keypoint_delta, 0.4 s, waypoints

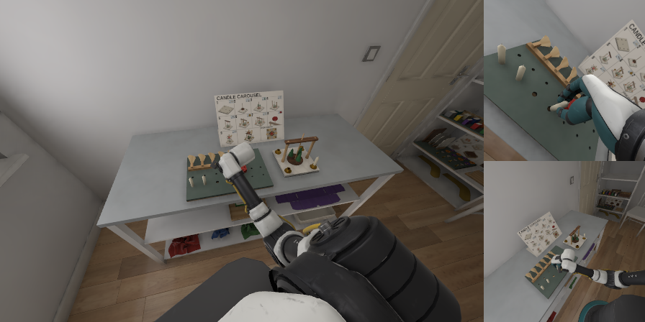R -50 597 507, 0 100 0, -44 0 90, 8, tips 15 34 124, 23 56 125, 7 57 125, -10 40 66, -21 39 59. Base. Head -36 45. Camera 683, 1 72 69, 100 -2 0

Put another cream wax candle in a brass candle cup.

R576441516490501505511501494t501511497i499494498m500495498r500500495l501501496 B500500500
